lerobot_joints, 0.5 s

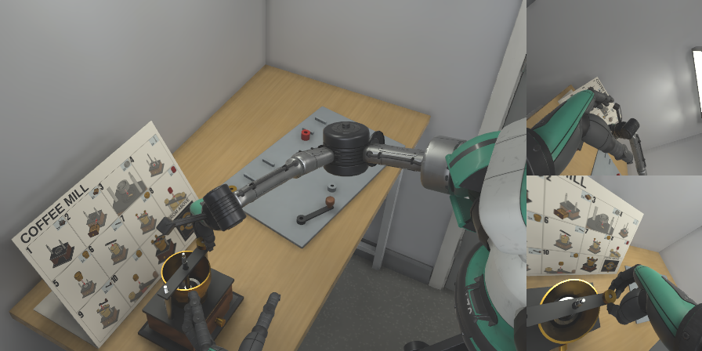R joints 80 35 -68 88 40 -115 105, 574 -231 189, 0 0 -100, 38 -93 0, 15, tips 12 32 123, 22 65 125, 6 58 123, -10 43 56, -22 42 51. L joints 27 23 -5 121 79 -50 71, 496 55 397, -4 -98 17, -99 6 11, 96, tips 15 12 123, 21 -106 124, 4 -106 125, -13 -107 122, -28 -104 102. Torso joints 250. Base. Camera 448 534 1096, 1 -73 -69, -100 -1 0
{"right_j1.pos": 80.1, "right_j2.pos": 34.9, "right_j3.pos": -68.1, "right_j4.pos": 88.2, "right_j5.pos": 39.6, "right_j6.pos": -115.4, "right_j7.pos": 105.3, "right_grip.pos": 16, "right_thumb_x.pos": 11.8, "right_thumb_y.pos": 31.6, "right_thumb_z.pos": 123.1, "right_index_x.pos": 22.5, "right_index_y.pos": 65.1, "right_index_z.pos": 125.1, "right_middle_x.pos": 6.2, "right_middle_y.pos": 58.3, "right_middle_z.pos": 123.1, "right_ring_x.pos": -10.0, "right_ring_y.pos": 42.8, "right_ring_z.pos": 55.7, "right_little_x.pos": -21.8, "right_little_y.pos": 41.7, "right_little_z.pos": 50.9, "left_j1.pos": 26.9, "left_j2.pos": 22.7, "left_j3.pos": -5.2, "left_j4.pos": 120.6, "left_j5.pos": 79.2, "left_j6.pos": -50.4, "left_j7.pos": 71.1, "left_grip.pos": 100, "left_thumb_x.pos": 15.1, "left_thumb_y.pos": 12.0, "left_thumb_z.pos": 123.1, "left_index_x.pos": 21.1, "left_index_y.pos": -105.6, "left_index_z.pos": 124.2, "left_middle_x.pos": 4.0, "left_middle_y.pos": -106.2, "left_middle_z.pos": 125.3, "left_ring_x.pos": -12.6, "left_ring_y.pos": -106.9, "left_ring_z.pos": 121.5, "left_little_x.pos": -28.1, "left_little_y.pos": -104.4, "left_little_z.pos": 102.2, "t1.pos": 250.1, "forward.pos": 0.0, "left.pos": 0.0, "turn_left.pos": 0.0}

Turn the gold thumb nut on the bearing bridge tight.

{"right_j1.pos": 83.1, "right_j2.pos": 34.6, "right_j3.pos": -71.9, "right_j4.pos": 86.5, "right_j5.pos": 43.2, "right_j6.pos": -115.1, "right_j7.pos": 108.9, "right_grip.pos": 2, "right_thumb_x.pos": 28.2, "right_thumb_y.pos": 63.4, "right_thumb_z.pos": 108.3, "right_index_x.pos": 20.4, "right_index_y.pos": 46.2, "right_index_z.pos": 118.0, "right_middle_x.pos": 5.5, "right_middle_y.pos": 50.3, "right_middle_z.pos": 119.6, "right_ring_x.pos": -10.2, "right_ring_y.pos": 42.4, "right_ring_z.pos": 56.0, "right_little_x.pos": -21.2, "right_little_y.pos": 41.0, "right_little_z.pos": 51.6, "left_j1.pos": 27.1, "left_j2.pos": 22.7, "left_j3.pos": -5.2, "left_j4.pos": 120.2, "left_j5.pos": 79.4, "left_j6.pos": -50.5, "left_j7.pos": 70.9, "left_grip.pos": 100, "left_thumb_x.pos": 15.0, "left_thumb_y.pos": 12.0, "left_thumb_z.pos": 123.1, "left_index_x.pos": 21.1, "left_index_y.pos": -105.6, "left_index_z.pos": 124.2, "left_middle_x.pos": 4.0, "left_middle_y.pos": -106.2, "left_middle_z.pos": 125.3, "left_ring_x.pos": -12.6, "left_ring_y.pos": -106.9, "left_ring_z.pos": 121.5, "left_little_x.pos": -28.1, "left_little_y.pos": -104.4, "left_little_z.pos": 102.2, "t1.pos": 250.0, "forward.pos": 0.1, "left.pos": 0.1, "turn_left.pos": 0.0}
